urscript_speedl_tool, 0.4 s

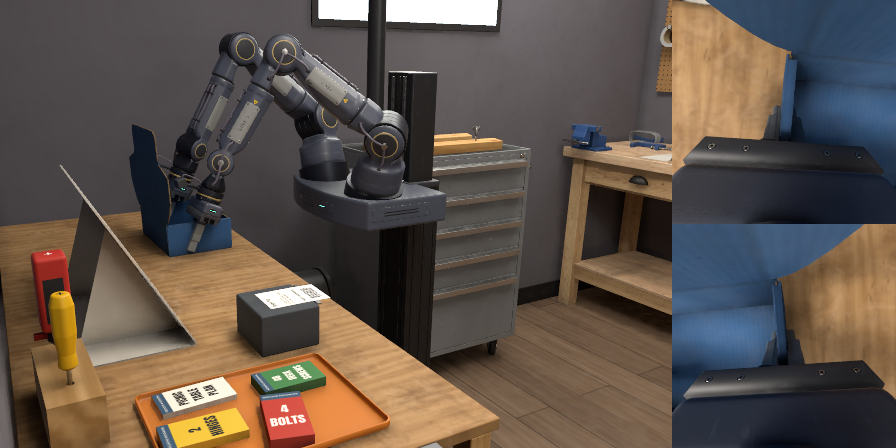R -489 462 1724, -36 91 -21, -51 0 86, 8. L -364 472 1513, -34 92 -21, -52 0 86, 9. Base. Camera 494, 0 26 96, 100 -1 0

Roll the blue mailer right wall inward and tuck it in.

speedl(in_tool([-0.016, -0.002, 0.030, 0.01, 0.01, -0.01]), a=5) # right
rq_move(237) # right
speedl(in_tool([0.001, -0.001, -0.003, -0.01, 0.00, 0.02]), a=5) # left
rq_move(237) # left
set_base([0.000, 0.000, 0.000])
